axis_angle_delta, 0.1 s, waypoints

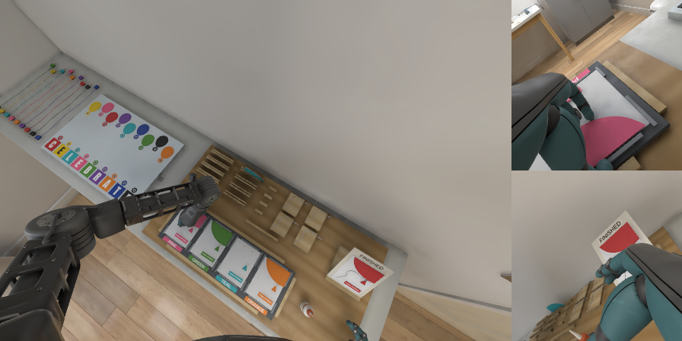R -23 -251 144, 63 76 -13, 77 -64 -1, 96, tips 16 -12 123, 24 106 124, 6 106 126, -10 40 66. L 336 259 28, 7 6 -100, 76 -64 2, 37, tips 15 -11 112, 16 -81 114, 6 -45 64, -11 -42 57. Base. Head 3 69. Camera 216 3 874, 36 2 -93, 4 -100 0

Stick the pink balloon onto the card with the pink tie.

right position: -0.1 0.1 0.0; thumb: 0.0 0.0 0.0; index: 0.0 0.0 0.0; middle: 0.0 0.0 0.0; ring: 0.0 0.0 -0.1
left position: -0.1 -0.1 1.1; rotation: -0.96 -0.14 0.23 0.2; gripper: 3.9; thumb: 0.0 0.0 0.0; index: -0.1 -0.5 0.2; middle: 0.0 0.0 0.0; ring: 0.0 0.0 0.0
base: 0.0 0.0 0.0
head: -0.1 0.0
